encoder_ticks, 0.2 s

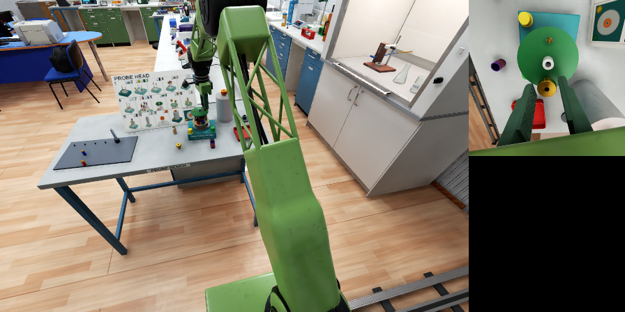R joints -8 41 84 0 55 -95, 941 119 160, 0 0 -100, 98 22 0, 33. Torso joints 633. Base. Camera 20 176 679, 71 -16 -69, -22 -97 0
1961,2510,3006,2049,2673,967,33,633,0,0,2048

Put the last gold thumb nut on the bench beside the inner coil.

1961,2510,3006,2048,2673,1190,33,633,0,0,2048
